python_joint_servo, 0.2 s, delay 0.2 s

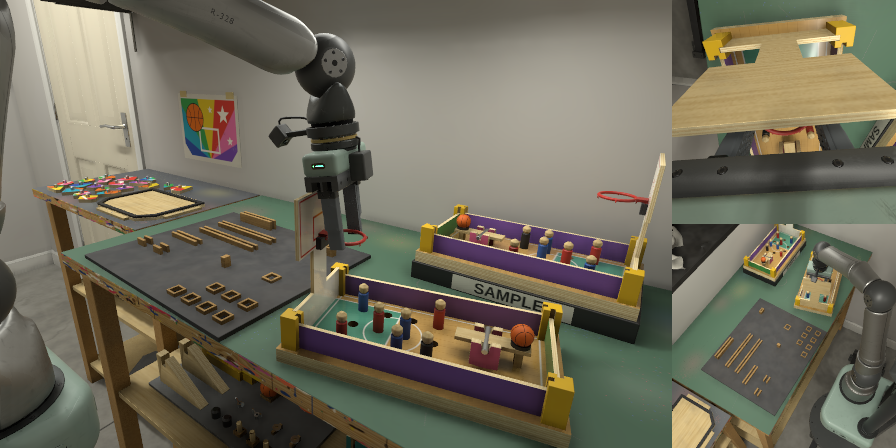R joints 47 11 11 102 -8 61 -136, 410 -307 1016, 4 -14 -99, 97 22 1, 56. Torso joints 427. Base. Camera -37 -621 1221, 76 56 -33, 60 -80 1
arm.servo_j([0.828, 0.194, 0.200, 1.784, -0.143, 1.059, -2.366])
arm.gripper.move(0.056)
torso.move(0.427)
base.move(0.000, 0.000, 0.000)

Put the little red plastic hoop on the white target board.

arm.gripper.move(0.079)
